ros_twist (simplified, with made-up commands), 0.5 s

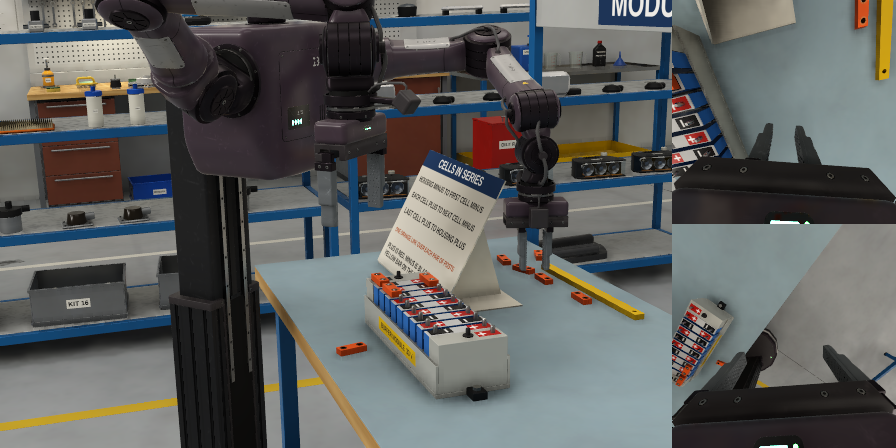R 455 -379 365, 0 0 -100, 0 -100 0, 110. L 514 171 147, 0 0 -100, 87 49 0, 31. Base. Camera 1058 -1394 638, -51 82 -24, 85 52 -3

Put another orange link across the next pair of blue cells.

right_twist: {linear: {x: 0.000, y: 0.000, z: 0.000}, angular: {x: 0.00, y: 0.00, z: 0.00}}
right_gripper: {position: 0.110}
left_twist: {linear: {x: -0.020, y: 0.163, z: -0.031}, angular: {x: 0.00, y: 0.01, z: 0.05}}
left_gripper: {position: 0.038}
cmd_vel: {linear: {x: 0.000, y: 0.000}, angular: {z: 0.000}}
